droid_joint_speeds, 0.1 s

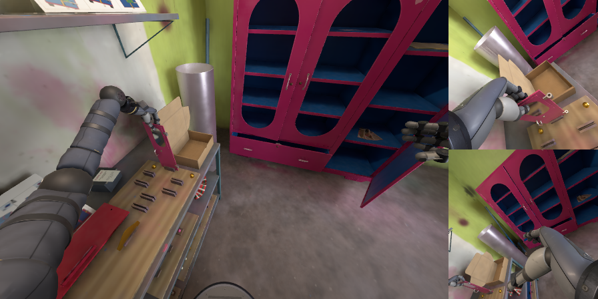R joints 0 48 65 136 -90 88 -98, 367 -366 1386, 52 78 -33, 82 -57 -4, 96, tips 15 -12 123, 21 106 124, 4 106 125, -13 107 122, -28 104 102. L joints 65 33 -28 57 52 -75 -13, 725 354 1157, 1 -1 -100, -96 28 -1, 0, tips 14 -41 124, 24 -55 125, 5 -55 125, -10 -41 57, -21 -41 52. Torso joints 852. Base. Camera 135 3 1569, 73 2 -68, 3 -100 0

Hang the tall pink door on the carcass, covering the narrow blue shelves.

[0.00, 0.01, -0.01, 0.00, -0.01, -0.01, 0.01, 0.00, 0.000, 0.000, 0.000, 0.000, 0.000, 0.000, 0.000, 0.000, 0.000, 0.000, 0.000, 0.000, 0.000, 0.000, 0.000, 0.16, 0.01, 0.01, 0.07, 0.00, -0.21, 0.08, 1.00, 0.000, 0.000, 0.000, 0.000, 0.000, 0.000, 0.000, 0.000, 0.000, 0.000, 0.000, 0.000, -0.001, -0.005, -0.009, 0.000, 0.000, 0.000, 0.00]
